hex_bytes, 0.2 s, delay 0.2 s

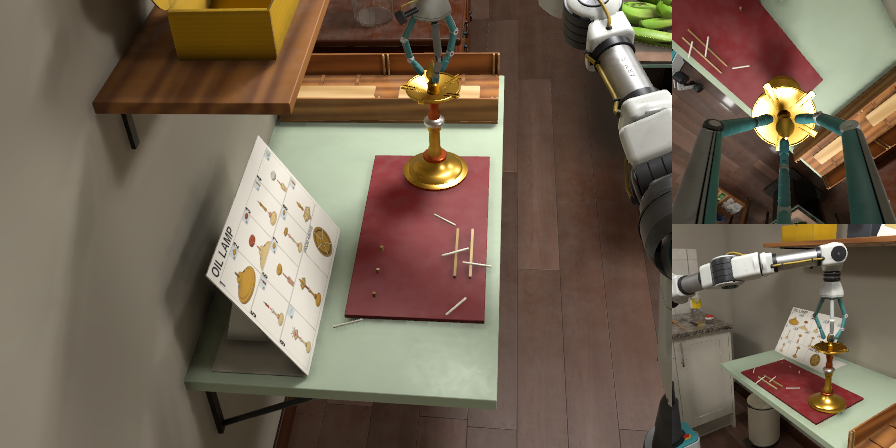R 113 1026 1679, 0 100 4, -12 -4 99, 38, tips 0 -26 199, 22 13 200, -22 13 199. Base. Camera 2134, -6 65 76, 100 10 0

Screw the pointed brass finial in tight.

8038038068067F8786C85800800800800800800800800800800800800
